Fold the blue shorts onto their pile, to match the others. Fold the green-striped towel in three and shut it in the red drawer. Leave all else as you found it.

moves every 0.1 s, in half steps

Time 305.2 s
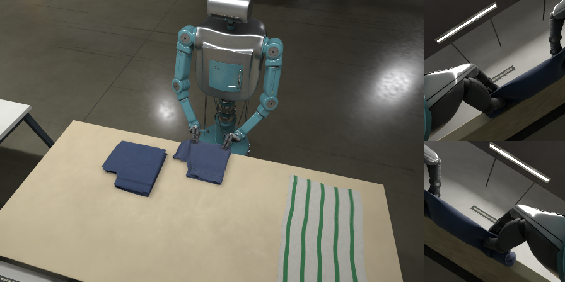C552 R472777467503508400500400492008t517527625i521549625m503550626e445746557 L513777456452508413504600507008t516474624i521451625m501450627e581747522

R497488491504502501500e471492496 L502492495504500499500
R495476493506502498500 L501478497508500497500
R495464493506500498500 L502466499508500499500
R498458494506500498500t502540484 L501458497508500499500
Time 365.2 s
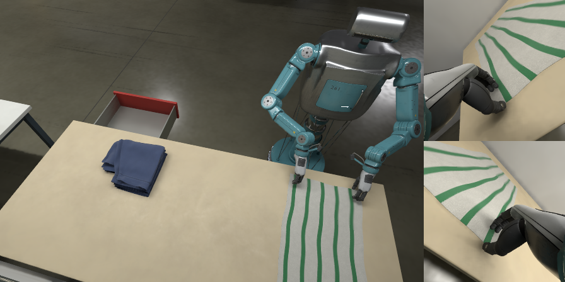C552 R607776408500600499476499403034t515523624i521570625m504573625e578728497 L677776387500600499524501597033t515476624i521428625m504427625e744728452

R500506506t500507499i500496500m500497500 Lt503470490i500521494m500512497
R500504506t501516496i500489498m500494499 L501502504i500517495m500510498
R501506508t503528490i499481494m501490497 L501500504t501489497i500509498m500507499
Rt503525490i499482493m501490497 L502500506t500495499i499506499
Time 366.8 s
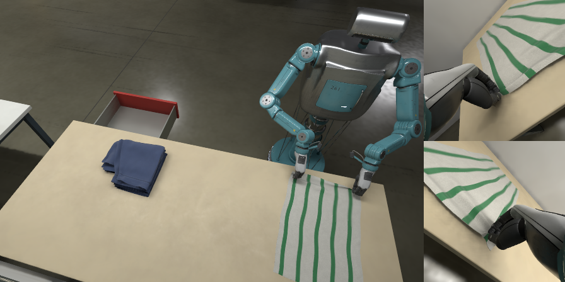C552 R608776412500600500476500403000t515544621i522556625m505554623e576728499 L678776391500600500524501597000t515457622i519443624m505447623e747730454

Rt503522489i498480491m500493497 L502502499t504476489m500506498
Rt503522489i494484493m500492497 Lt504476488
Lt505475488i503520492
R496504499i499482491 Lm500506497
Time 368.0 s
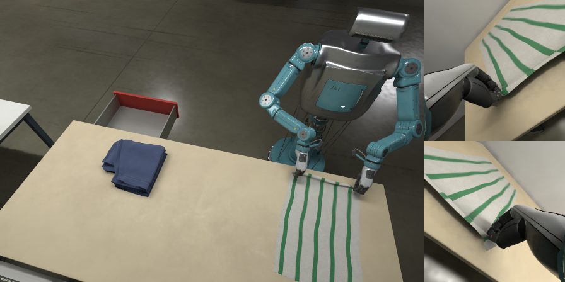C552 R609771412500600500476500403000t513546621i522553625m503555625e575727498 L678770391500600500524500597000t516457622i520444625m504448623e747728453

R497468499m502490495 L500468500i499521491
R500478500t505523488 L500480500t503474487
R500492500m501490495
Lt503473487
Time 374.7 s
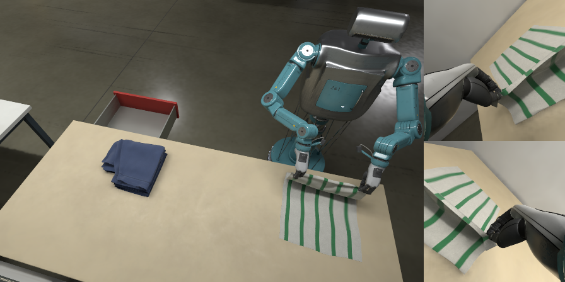C552 R598748398500600500476500403000t514546621i523552625m504554625e575716487 L669748380500600500524500597000t514456623i520445625m504449623e734718442

hold
hold
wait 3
R497500503 L505502502 B502500500
R498500507 L506502506 B504499500
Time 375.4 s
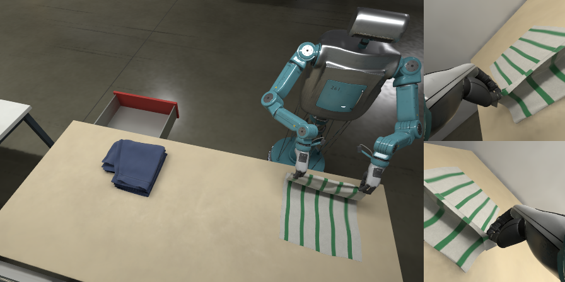C552 R598748398500600500476500403000t514546621i523552625m504554625e575716487 L669748380500600500525501597000t514456623i520445625m504449623e735718442

R501500508 L506502506 B505499500
R500500511 L505500509 B505499500
R501500515 L507500513 B506500500
R503500516e491498510 L509500514e515500501 B508500500
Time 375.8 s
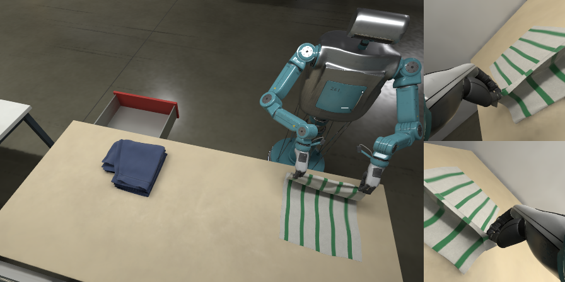C552 R598748398500600500476500403000t514546621i523552625m504554625e573716486 L669748380499600499524501597000t514456623i520445625m504449623e735719441

R503500516 L510502516 B509499500
R502500518 L509500518 B510499500
R504500522 L510500522 B511499501
R506500523 L512500521 B512499501
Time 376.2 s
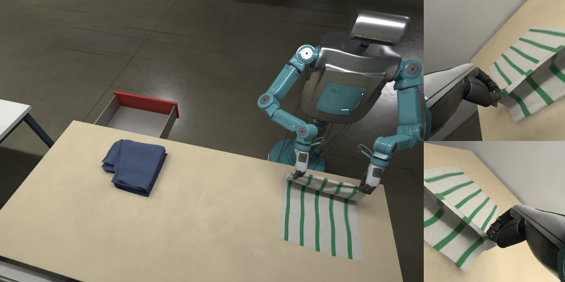C552 R598748397500600500476500403000t514546621i523552625m504554625e570717484 L669748380500600499525501597000t514456623i520445625m504449623e737720438

R506500523 L512502521 B512499500
R505500526 L511502524 B513499500
R506500530 L512500528 B514498500
R508500529500502500500 L514500527 B515498500
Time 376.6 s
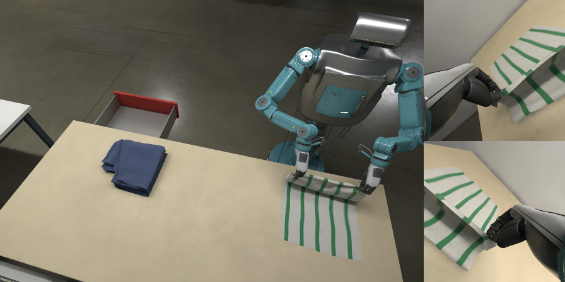C552 R598748397500600500476500403000t514546621i523552625m504554625e566718482 L669748379500600499524501597000t514456623i520445625m504449623e738722434

R506500530 L512500528 B515499500
R507500531 L513502531 B516499501
R509500533 L515500531 B516498501
R507500532 L513502531 B516498500
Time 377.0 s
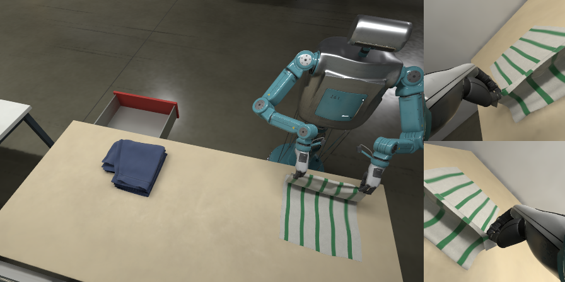C552 R598748397500600500475500403000t514546621i523552625m504554625e562720478 L669748379499600499524501597000t514456623i520445625m504449623e739724430

R508500533 L513500531 B516499500
R508500533 L514500533 B517499500
R509500533 L516500533 B517498500
R509500533 L513502531 B517498500
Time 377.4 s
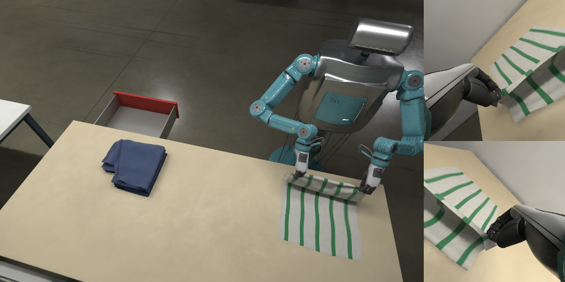C552 R598748397500600499475500403000t514546621i523552625m504554625e559722475 L669748379499600499524501597000t514456623i520445625m504449623e740726426

R508500533 L513502531501502497500 B517498501
R509500533 L515500531 B517499501
R509500533e489498512 L515500531 B516499500
R509500533 L513500531e518502509 B516498500
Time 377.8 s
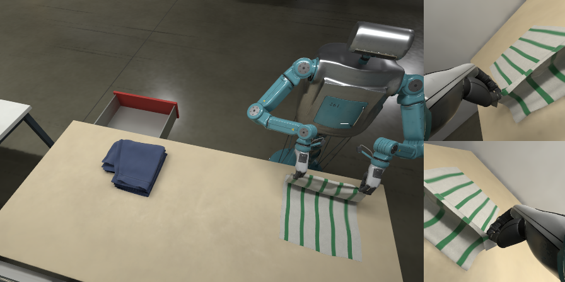C552 R598748397501600500475500403000t514546621i523552625m504554625e555722471 L669748379500600500525500597000t514456623i520445625m504449623e741727421

R507500532 L513500531e518500509 B515498500
R506500530 L512502530e516502509 B515499500
R508500529 L514502527 B514499500
R507500527 L513500525 B514499501
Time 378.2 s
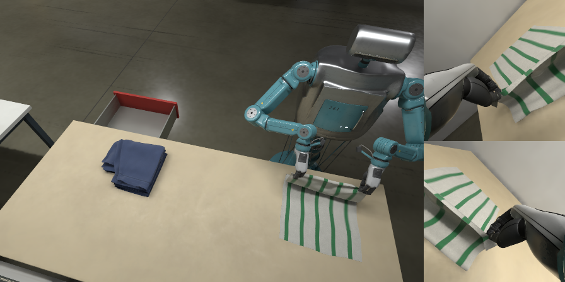C552 R598748397501600499476500403000t514546621i523552625m504554625e552723468 L669748379500600500525500597000t514456623i520445625m504449623e741728417

R505500526 L511500526 B513499501
R504500524 L510502524 B512499500
R506500523 L510502522500500500500 B511499500
R505500521 L509500520 B510499500
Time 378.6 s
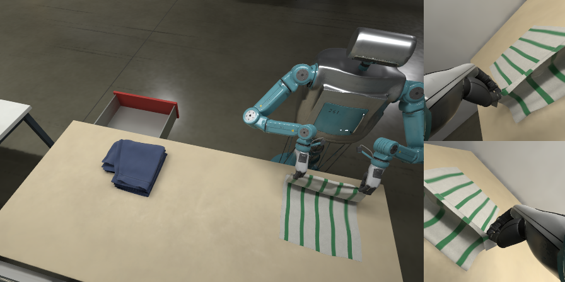C552 R598748397501600500476500403000t514546621i523552625m504554625e550724465 L669748379500600500525500597000t514456623i520445625m504449623e742729414

R505500520 L508500518 B509499500
R503500516 L508500516 B509499500
R503500514 L507500514 B508499500
R502500512 L508502510 B506499500
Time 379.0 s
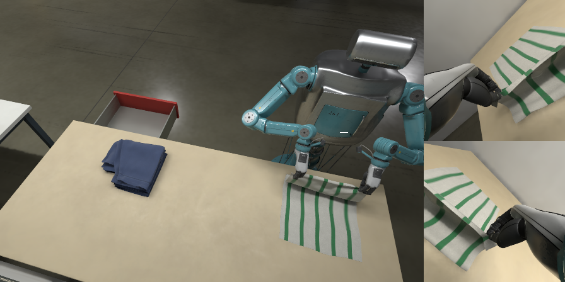C552 R598748397501600500476500403000t514546621i523552625m504554625e548724462 L668748379500600500525500597000t514456623i520445625m504449623e741730412

R501500510 L505502509 B504499500
R501500508 L505500509 B503500501
R500500506 B503500500
L504500501
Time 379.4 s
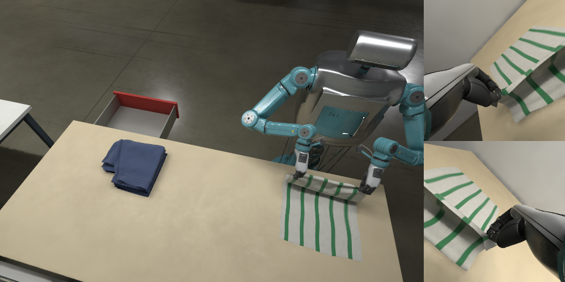C552 R598748397501600500476500403000t514546621i523552625m504554625e548725461 L669748379500600500525500597000t514456623i520445625m504449623e742730411

hold
L503500501
hold
hold
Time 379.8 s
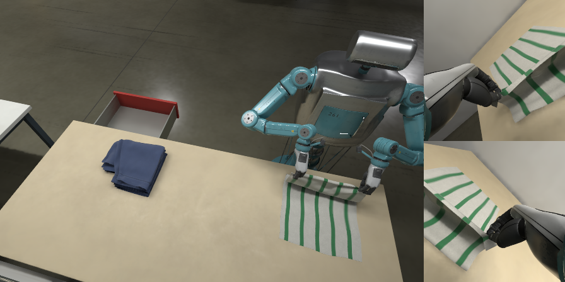C552 R598748397501600500476500403000t514546621i523552625m504554625e547725461 L669748379500600500525500597000t514456623i520445625m504449623e741730411

hold
R500500500 L500500500500500500500
hold
R500498500 L500498500
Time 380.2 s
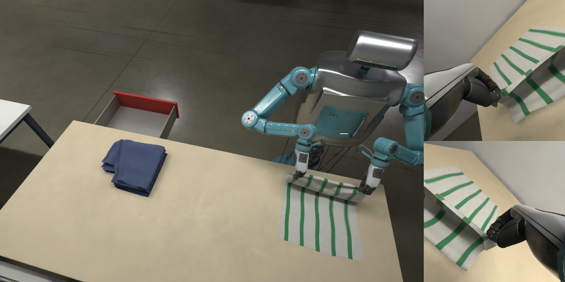C552 R598748397500600500476500403000t514546621i522552625m504554625e548725461 L668748379499600500525500597000t514456623i520445625m504449623e741730411

R498490501e509500507 L502490499e493500511
R498474501e518496515 L502474499e489494523
R498458501e525484517 L501458502e484482527
R500448500498500501500e525476512 L501448502e481474524
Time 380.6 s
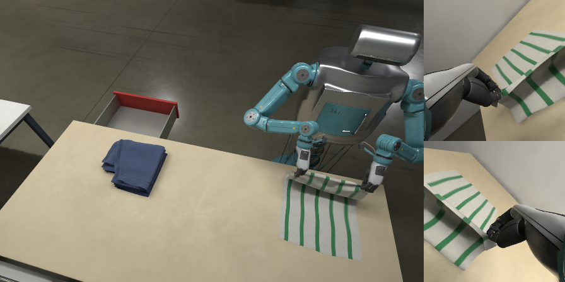C552 R598743397501600500476500403000t514546621i522552625m504554625e551723463 L668743379499600500525500597000t514456623i520445625m504449623e739728414

R500446500e522472509 L502446499e484470520
R500450500500500500500e520470508 L501452497e485468518
R498456501e518470509 L502456499e490468518
R497458499e518470509 L500458500e490468518
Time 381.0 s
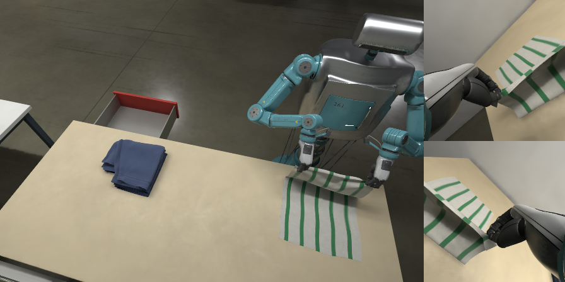C552 R598731397501600499476500403000t514546621i522552625m504554625e555717465 L668731379499600500525500597000t514456623i520445625m504449623e736721418

R497460499e518470509 L502460499e490468518
R499460498e520472510 L502460499e488470521
R500468500e522474514 L502468499e488472525
R498480501e523484517 L500482500e488482527
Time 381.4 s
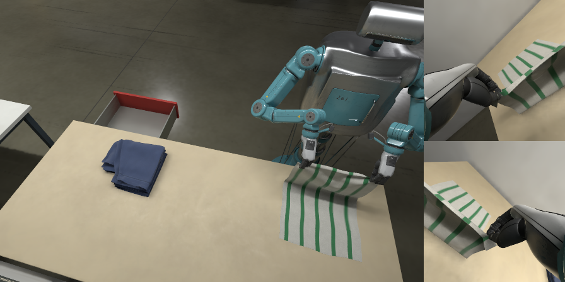C552 R598723397501600499476500403000t514546621i522552625m504554625e559711467 L668723379499600500525500597000t514456623i520445625m504449623e733715423

Re517498511 Le492496520
L501500497
hold
hold
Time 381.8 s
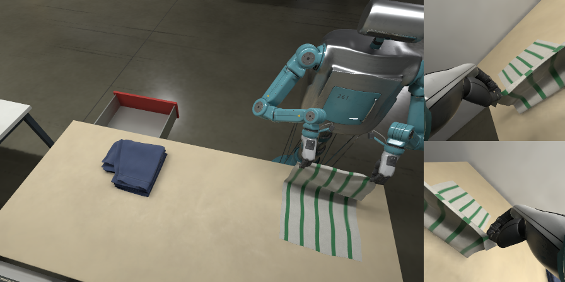C552 R598723397501600499476500403000t514546621i522552625m504554625e561711469 L668723379500600500525500597000t514456623i520445625m504449623e732715425

hold
hold
hold
hold
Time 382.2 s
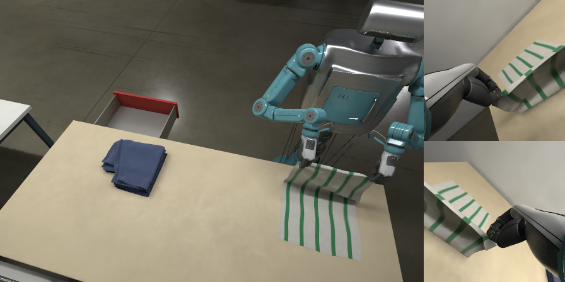C552 R598723397501600499476500403000t514546621i522552625m504554625e561711469 L668723379499600500525500597000t514456623i520445625m504449623e732714425

hold
hold
hold
hold
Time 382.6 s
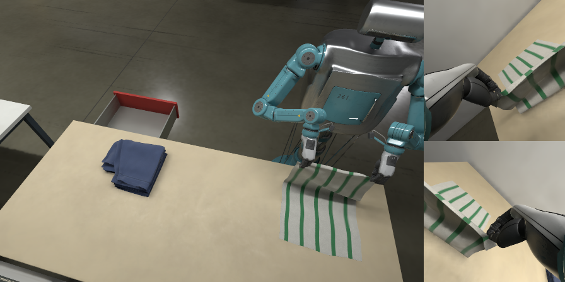C552 R598723397501600499476499403000t514546621i522552625m504554625e561711469 L668723379499600500525500597000t514456623i520445625m504449623e732714425

hold
hold
R500504506503500501500 L503506509
R503510516 L507512521
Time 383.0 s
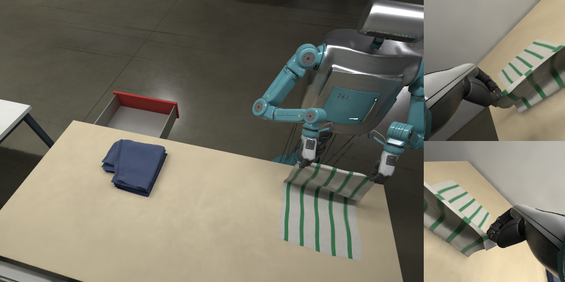C552 R598724398501600500476500403000t514546621i522552625m504554625e561711469 L669724380500600500525500597000t514456623i520445625m504449623e732715425

R509516525 L510518528
R509520531 L511520532500498500500
R510524535 L512524534
R511528537 L513528536
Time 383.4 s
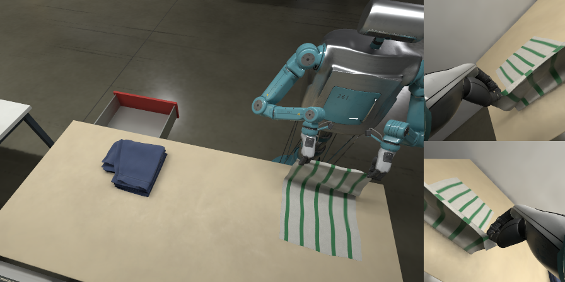C552 R601728404500600500476500403000t514546621i522552625m504554625e561713475 L671728387499600500524500597000t514456623i520445625m504449623e736717431

R511532537 L513532536
R510534535 L514534535
R510534535 L514534533
R511534532 L511534532
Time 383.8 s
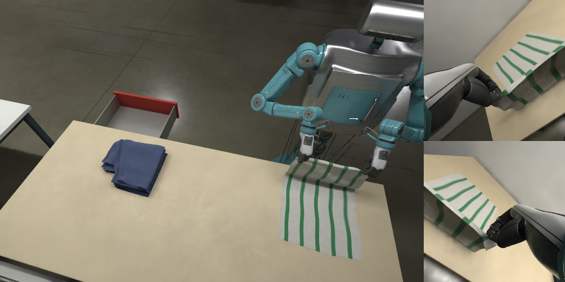C552 R603735412500600500476500403000t514546621i522552625m504554625e561714483 L673735394499600500524500597000t514456623i520445625m504449623e742718439

R510534528 L512534528
R509532525 L511534526
R507528519 L510530522
R503524516 L507524514
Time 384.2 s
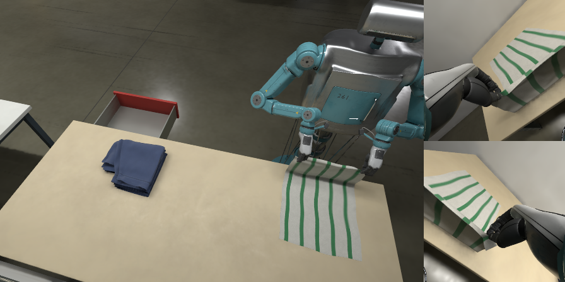C552 R605741416500600500476500403000t514546621i522552625m504554625e561715490 L675741399499600500524500597000t514456623i520445625m504449623e746718446

R498516501 L502514499
R495508485 L497508484
R493504473 L493506475
R489504470 L492506471
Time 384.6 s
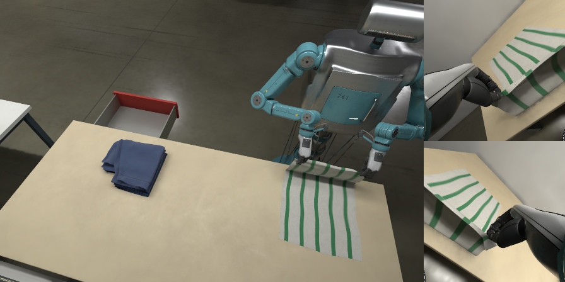C552 R604743413500600501476501403000t514546621i522552625m504554625e562715489 L674744396500600500524500597000t514456623i520445625m504449623e746718445

R489508470 L491508469
R488510466e497496478 L493510467
R487512464 L492512465
R487514464 L489514463
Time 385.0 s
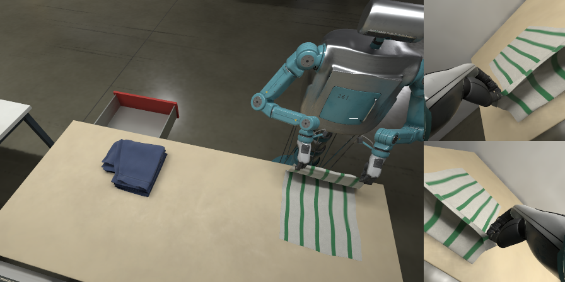C552 R602746406500600501476501403000t514546621i522552625m504554625e561714485 L672746389500600500524500597000t514456623i520445625m504449623e743718442

R487520464 L489518462502500499500
R485524463502502499500 L487522462e484496474
R484528461504502501500 L487528462504500499500
R485530463504500501500 L489532462504500499500
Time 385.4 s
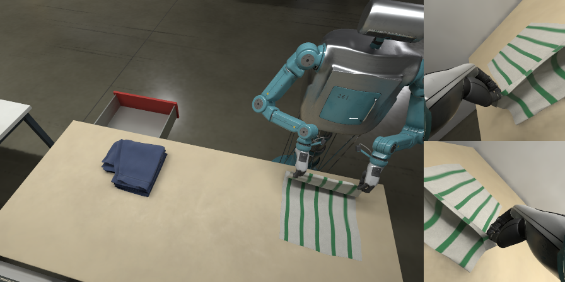C552 R599751399500600503475503403000t514546621i522552625m504554625e563715481 L669751381500600503524497597000t514456623i520445625m504449623e740718437

R486532465504500499500 L489532463506500498500
R486532465506500498500 L490532465506500498500
R487532464506500498500 L490534465506500498500
R488532466506500498500 L490534465506500498500
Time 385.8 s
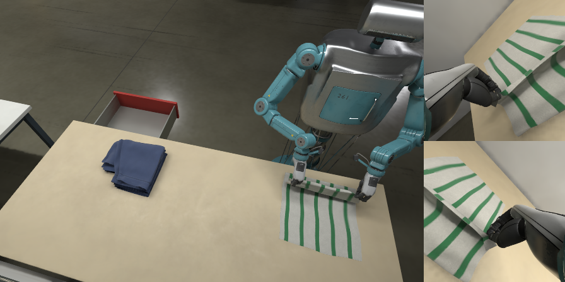C552 R597758392502600507475508403000t514546621i522552625m504554625e564715476 L667758374502600507524493597000t514456623i520445625m504449623e735718433

R489532468508500497500 L491532469508500499500
R488532470508500499500 L492532471508500499500
R491530474508500499500 L493532473508500497500
R491528475508500497500 L495528474508500497500
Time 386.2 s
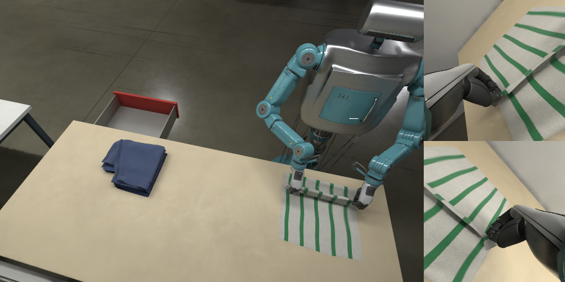C552 R595764387503599514475514404000t514547621i522552625m504555625e567714470 L665765369503599513524486596000t514456623i520445625m504449623e730717429

R492526477508500497500 L494526477509500497500
R490524478508500499500 L495524479508500497500
R493522481508500499500 L495522480508500499500
R494516483506500498500 L499518484506500500500
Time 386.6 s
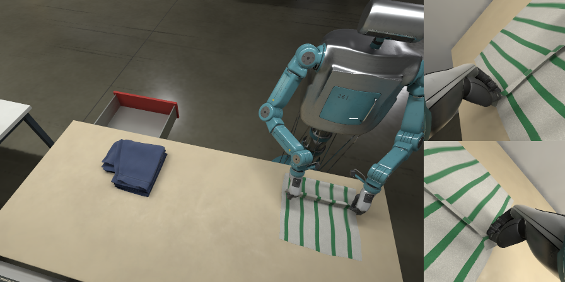C552 R594769383505598520476520405000t514547621i522552625m504555625e569714465 L664770365505598519524480595000t514456623i520445625m504449623e725716425

R497510491 L499510490
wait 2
L502500499
R497500499i497481491 Lt504474487i499521490
R497500497t504513494i497489495m500495497 L501500497t503483492i500514493m501502498
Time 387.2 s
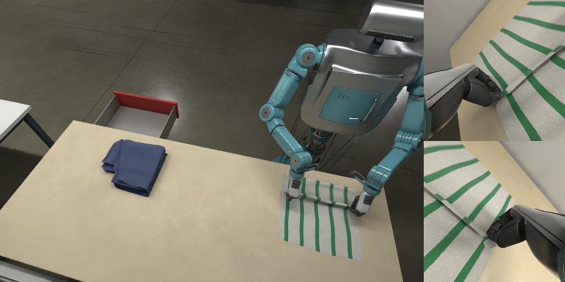C552 R594770382505598520476521405000t514547621i522552625m504555625e570713463 L664770364505598520524480595000t515456623i521445625m504449624e724716425

R495500493t502495500i499503499m500505499 L500500494t501502499i500499498m500492501
R497500491t502482503i500513500m500511500 L499502492t500515502i499489500m500486502
R497502491496500501500t503479503i500514500m501511500 L499502490497500499500t499518502i499488500m500486501
R499502490494500502500 L496502489494500502500t500516502m500491501
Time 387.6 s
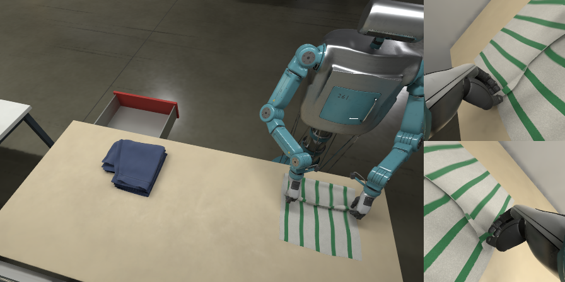C552 R593770380505598519476520405016t515533624i521563625m504564625e570713463 L664771363505598519524480595016t515467624i521437625m504436625e724715424

R498502488494500502500t500494501i500504501 L496502489494500502500t500507500i500496500m500497500
R497502486494500502500 L497502486494500502500t500501500
R497502484492500503500 L495502485492500503500i500501500
R496502482490500501500 L494502483490500501500
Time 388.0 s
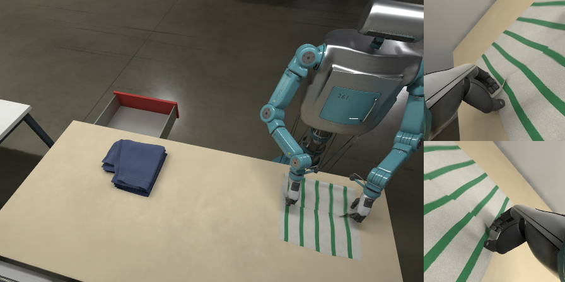C552 R592771378504599516475516404026t515526624i521567626m504567625e571713462 L663771360504599516524484596026t515474624i521433625m504433625e723715424

R496502482490500501500 L496502482490500501500
R495502480490500501500 L495500479491500503500
R496500476491500503500 L494500477491500503500
R495498474491500503500 L493498475491500503500
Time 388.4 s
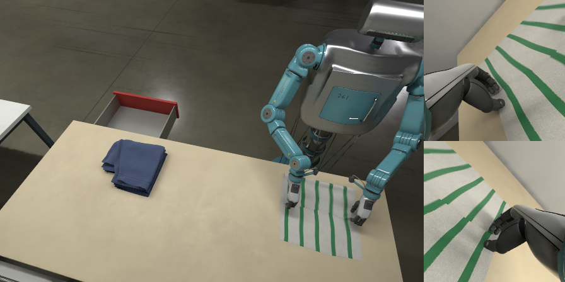C552 R591771373502600508475508404026t515527625i521567626m504567625e572713461 L662771355502600508525492597025t515473624i521434625m504433625e722715423

R493496475491500503500t500498500i500502500m500502501 L493498475490500501500t500503500i500497500m500497500
R491494474490500501500t500492500i500508500m500508501 L493494475490500501500t500509500i500491500m500492500
R492488471490500501500t500491500i500509499m500509500 L493490473491500503500t500509500i500491500m500491500
R495480472 L492480471m500494500
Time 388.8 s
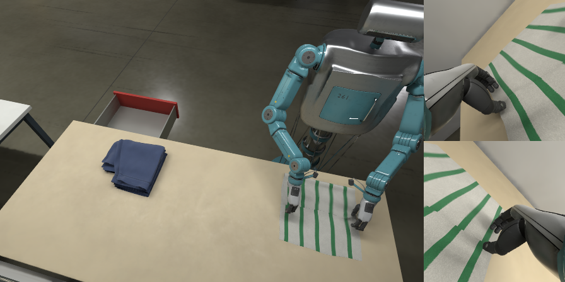C552 R589770367500600501475501403038t515520625i521573626m504574626e572713459 L660770349500600501525499597039t515480625i521426625m504426625e720714422

R495472472i500503500e494484477 L495472472
R493462475 L493460475
R492452477 L494452477
R495444480 L493446481
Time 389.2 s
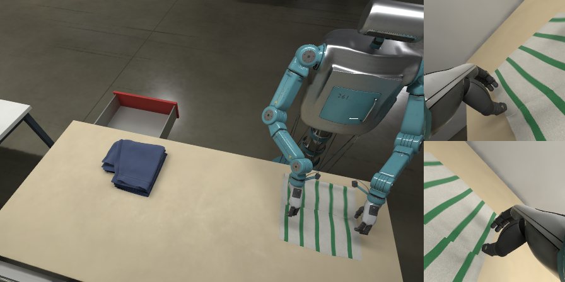C552 R588764362500600500475500403044t515518625i521577626m504576625e571709455 L659764344500600500525500597043t515482624i521424625m504424625e719711418

R496446482 L497446484
R497466491 L499464490
hold
hold
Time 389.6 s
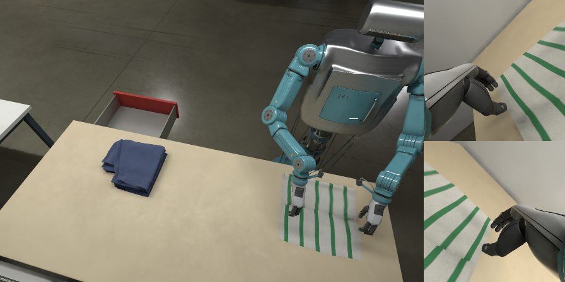C552 R588755359500600500475500403044t515518625i521576626m504577625e570707452 L658755342500600500525500597044t515482624i521424625m504424625e718710415

hold
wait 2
R500500500 L500500500e504500494
R500498500e495508498 L500498500e506506494
Re492514496 Le506514494
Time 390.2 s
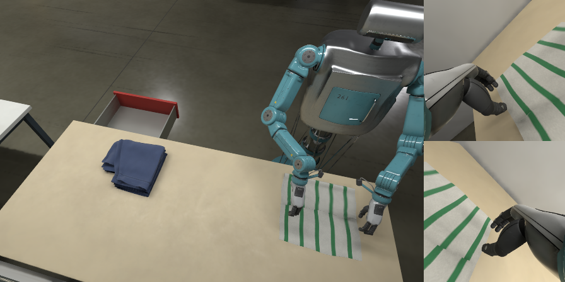C552 R588755359500600500475500403044t515518625i521576626m504577625e570708452 L658755342500600500525500597044t515482624i521424625m504424625e719710414

Re492520496 Le504522492
Re492526494 L500498500e505528490
Re489530493 Le504532488
Re488534491 Le504534488
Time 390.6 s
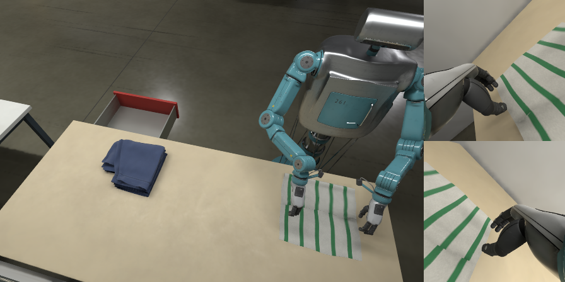C552 R588755359500600500475500403044t515518625i521576626m504577625e568713451 L658755342500600500525500597044t515482624i521424625m504424625e720716413

Re490534489 Le502536487
Re490536489 Le501536485
Re489536487 Le500536483
Re491534486 Le500536483
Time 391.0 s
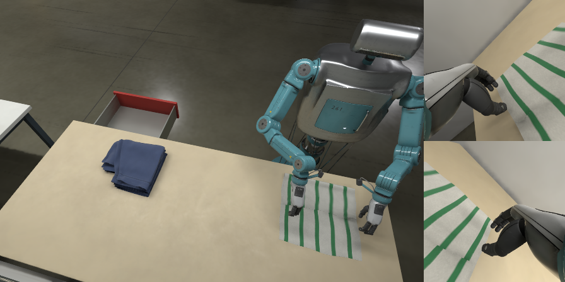C552 R588755359500600500475500403044t515518625i521576626m504577625e565721449 L658755342500600500525500597044t515482624i521424625m504424625e720723410

Re493530487 Le499532485
Re493526487 L500500500e497528486
R500500500e494522489 L500502500e498524488
R500502500e497518491 Le499518490
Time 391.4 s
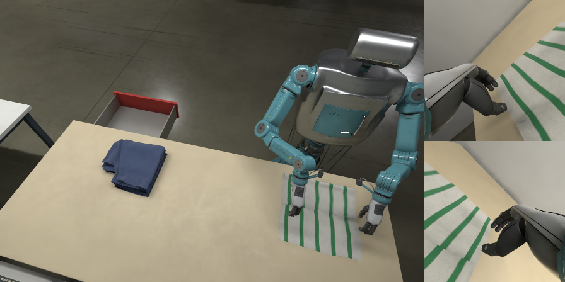C552 R588755359500600500475500403044t515518625i521576626m504577625e564727447 L658755342500600500525500597044t515482624i521424625m504424625e720730407

Re498512494
R500502500
hold
hold
hold
